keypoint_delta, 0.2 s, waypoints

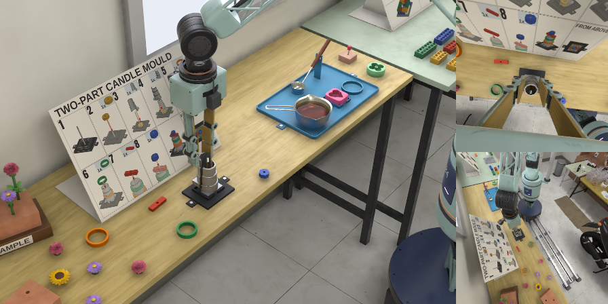R -68 1132 1389, 0 100 0, 67 0 74, 38. Camera 1253, 0 63 78, 100 0 0

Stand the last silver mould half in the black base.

R503504499503500501497500495
